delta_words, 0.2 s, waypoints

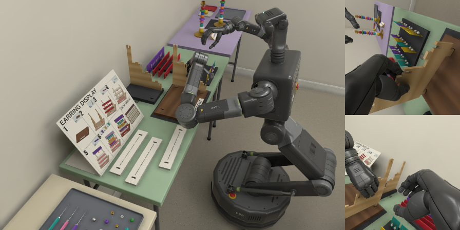R 207 735 1465, -50 76 -41, -82 -56 -5, 29, tips 15 25 124, 21 69 126, 4 69 126, -12 70 122, -27 72 109. L 94 849 1327, -54 80 25, -50 -6 -86, 1, tips 16 -38 124, 21 -55 125, 5 -54 125, -12 -51 121, -27 -52 110. Base. Camera 977, 0 66 75, 100 0 0

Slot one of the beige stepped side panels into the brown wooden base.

R right 0 tipaway 0 open 1t500500500i500501500m500500500r500500500l500500500 L down 12 cw 1 close 1t499486495i499509496m499504498r500502499l500500500 B500501500
